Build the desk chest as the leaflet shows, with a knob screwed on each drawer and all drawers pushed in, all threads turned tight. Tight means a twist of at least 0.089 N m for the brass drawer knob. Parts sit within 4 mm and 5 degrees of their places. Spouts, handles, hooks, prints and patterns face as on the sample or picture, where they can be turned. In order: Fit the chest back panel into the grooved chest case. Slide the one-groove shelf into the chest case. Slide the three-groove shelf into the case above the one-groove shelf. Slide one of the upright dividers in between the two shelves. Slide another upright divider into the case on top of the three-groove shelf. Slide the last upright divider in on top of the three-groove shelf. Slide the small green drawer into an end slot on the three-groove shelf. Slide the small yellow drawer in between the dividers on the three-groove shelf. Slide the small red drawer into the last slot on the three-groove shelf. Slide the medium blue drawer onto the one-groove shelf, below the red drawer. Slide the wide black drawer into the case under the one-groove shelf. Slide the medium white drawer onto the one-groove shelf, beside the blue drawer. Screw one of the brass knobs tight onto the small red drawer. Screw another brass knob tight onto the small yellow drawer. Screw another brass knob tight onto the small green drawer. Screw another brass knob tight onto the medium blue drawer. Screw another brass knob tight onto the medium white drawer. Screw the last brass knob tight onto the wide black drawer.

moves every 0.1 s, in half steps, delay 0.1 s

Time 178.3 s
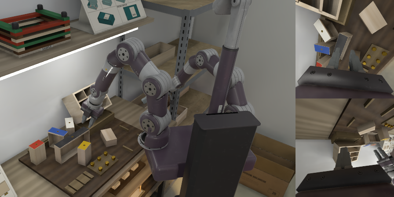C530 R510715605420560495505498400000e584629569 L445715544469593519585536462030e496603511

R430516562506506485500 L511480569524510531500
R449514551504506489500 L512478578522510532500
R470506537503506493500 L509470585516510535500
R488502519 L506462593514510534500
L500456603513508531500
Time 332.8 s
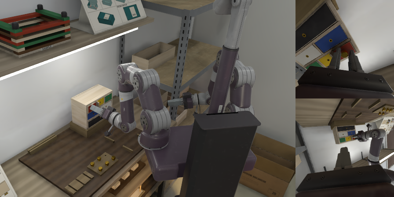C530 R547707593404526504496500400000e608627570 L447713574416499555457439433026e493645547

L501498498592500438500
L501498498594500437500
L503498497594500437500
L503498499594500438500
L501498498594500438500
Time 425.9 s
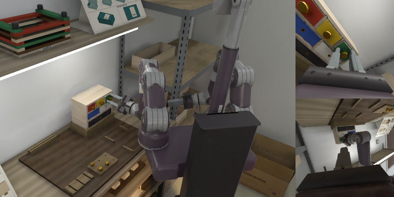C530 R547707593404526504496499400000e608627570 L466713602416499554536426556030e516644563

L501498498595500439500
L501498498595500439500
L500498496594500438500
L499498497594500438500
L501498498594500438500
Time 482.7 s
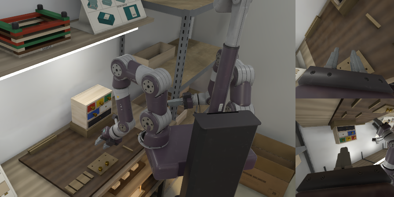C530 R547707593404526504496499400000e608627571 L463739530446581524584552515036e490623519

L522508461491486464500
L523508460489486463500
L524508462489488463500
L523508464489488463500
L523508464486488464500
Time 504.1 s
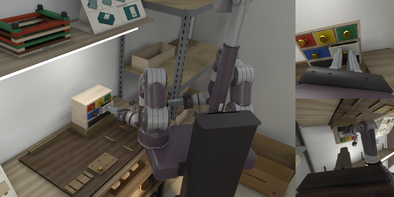C530 R547707593404526504496499400000e608626571 L466725596416499554549540577019e517658552

L501498498405500561500
L501498498406500562500
L501498498406500562500
L499498497406500562500
L499498497406500562500
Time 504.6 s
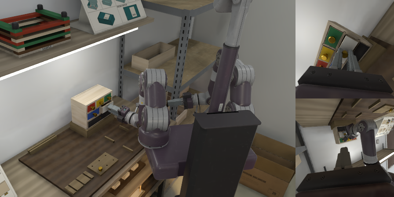C530 R547707593404526504496499400000e608626571 L466725596416499554510598516019e517657555

L499498497405500561500
L501498498405500561500
L501498496406500562500
L501498496406500562500
L501496498406500562500
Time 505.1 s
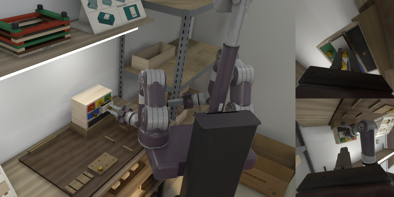C530 R547707593404526504496499400000e608626571 L466726596416500554460568438019e517657558

L501498498406500562500
L501496498406500562500
L501496498406500562500
L501496498406500562500
L501496498408500562500
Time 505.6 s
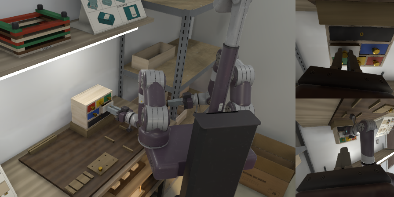C530 R547707593404526504496499400000e608626571 L466725596416500554448473419019e516656560

L501498498408500562500
L501498498406500563500
L501498498406500562500
L501498498406500562500
L501498498406500562500
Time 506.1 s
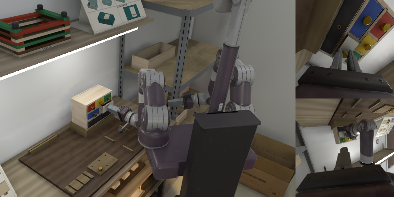C530 R547707593404526504496499400000e608626571 L466725596416500554485404475019e516656562

L501498498406500562500
L501498498406500562500
L501498498406500563500
L501498498406500562500
L501498498410500557500
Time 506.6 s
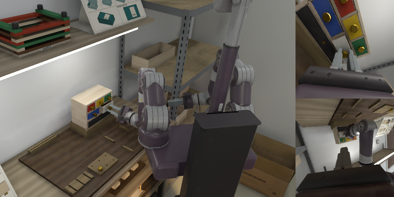C530 R547707593404526504496499400000e608626571 L466725596416499554536425555019e516657564

L501496498444500538500
L501498498479500515500
Le496500511
hold
hold
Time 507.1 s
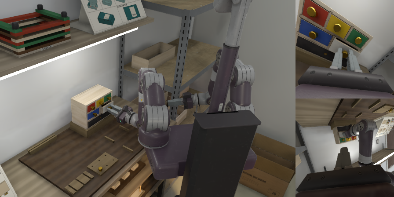C530 R547707593404526504496499400000e608626571 L466725596416499554551466579019e516657565

L501498498538500474511
L501498498576500451500
L501498498593500440500
L501496498595500439500
L499498497594500438500
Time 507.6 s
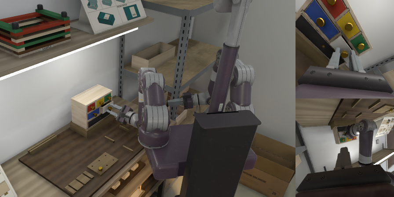C530 R547707593404526504496499400000e608626571 L466725596416500554536424555030e516656565

L501498498595500439500
L501498498595500439500
L501498498595500439500
L499498497594500438500
L501498498594500438500
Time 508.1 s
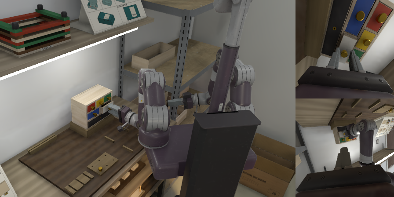C530 R547707593404526504496499400000e608626571 L466725596416499554485404475030e516657563

L501498498594500438500
L501498498594500438500
L501498498594500437500
L501498498596500437500
L501498498594500438500
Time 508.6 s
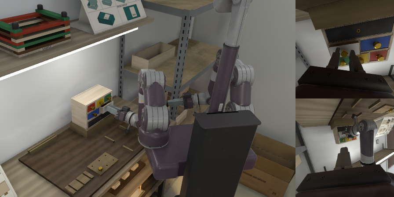C530 R547707593404526504496499400000e608626571 L466725596416500554448474419030e516656561

L501498498595500439500
L501498498595500439500
L501500498593500440500
L501498498594500438500
L501498498594500438500
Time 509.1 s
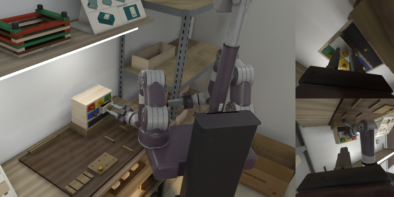C530 R547707593404526504496499400000e608626571 L466725596416499554460568439030e517657558

L501498498595500439500
L499498497595500439500
L499498497594500438500
L501498498594500438500
L501498498595500439500
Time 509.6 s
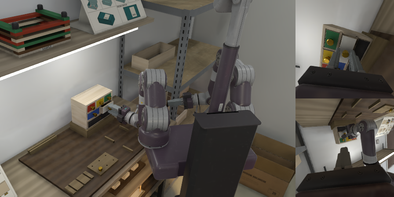C530 R547707593404526504496499400000e608626571 L466725596416500554510598516030e517657555

L500498500595500439500
L501498498594500438500
L501498498582500447486
L501498498518500488500
L501498498451500532500
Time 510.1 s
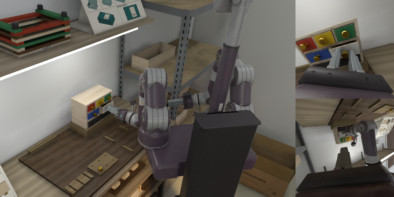C530 R547707593404526504496499400000e608626571 L466725596416500554550539577019e517658552

L501498498415500556500
L501498498406500562500
L501498498406500563500
L501498498406500562500
L499498497406500562500
